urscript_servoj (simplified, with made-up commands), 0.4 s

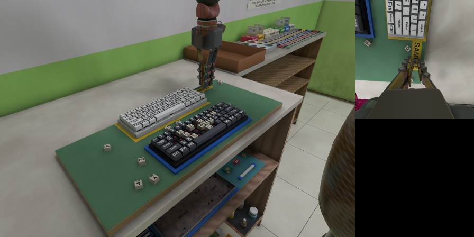R joints -13 27 31 86 0 35 -94, 611 135 54, 0 0 -100, 96 29 0, 14. Torso joints 257. Camera 45 595 364, 72 -43 -54, -53 -85 -3
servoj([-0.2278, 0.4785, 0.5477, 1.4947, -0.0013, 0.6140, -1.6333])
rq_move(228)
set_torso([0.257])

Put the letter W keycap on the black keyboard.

servoj([-0.3187, 0.3769, 0.5486, 1.5732, -0.0049, 0.6358, -1.5158])
rq_move(230)
